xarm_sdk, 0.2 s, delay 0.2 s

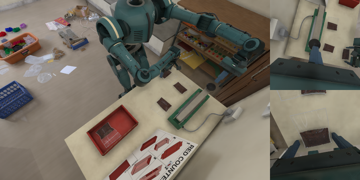R 327 71 20, -1 -1 -100, 6 -100 1, 110. L 631 83 228, 0 -46 -89, -100 -1 1, 0. Base. Camera 597 -526 779, -35 35 -87, 67 74 3
right.set_servo_cartesian([326.9, 71.5, 20.1, 179.4, 0.5, 3.7])
right.set_gripper_position(850)
left.set_servo_cartesian([630.5, 83.4, 228.5, 179.2, -27.6, -88.8])
left.set_gripper_position(0)
base.move(0.0, 0.0, 0.0)

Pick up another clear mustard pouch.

right.set_servo_cartesian([326.8, 71.5, 11.7, 179.4, 0.4, 3.6])
left.set_gripper_position(1)
base.move(0.0, 0.1, 0.0)
